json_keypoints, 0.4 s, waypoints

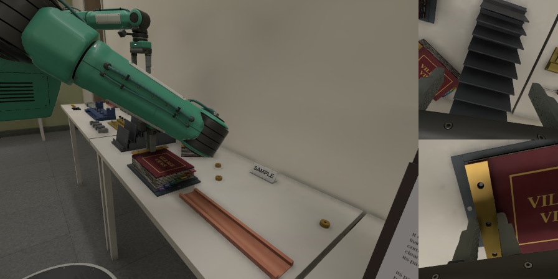R 445 -35 76, 1 0 -100, -11 -99 0, 23. L 543 198 363, 0 0 -100, 0 100 0, 110. Base. Camera 7 -773 395, 69 66 -31, 70 -71 6
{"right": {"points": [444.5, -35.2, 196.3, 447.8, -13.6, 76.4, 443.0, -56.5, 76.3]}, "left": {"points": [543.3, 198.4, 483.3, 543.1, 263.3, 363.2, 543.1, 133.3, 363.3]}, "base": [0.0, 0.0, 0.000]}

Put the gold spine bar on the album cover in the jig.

{"right": {"points": [444.4, -35.6, 188.0, 446.5, -25.5, 68.1, 444.3, -45.6, 68.0]}, "left": {"points": [543.8, 198.5, 483.0, 543.5, 263.6, 363.1, 543.5, 133.6, 363.0]}}
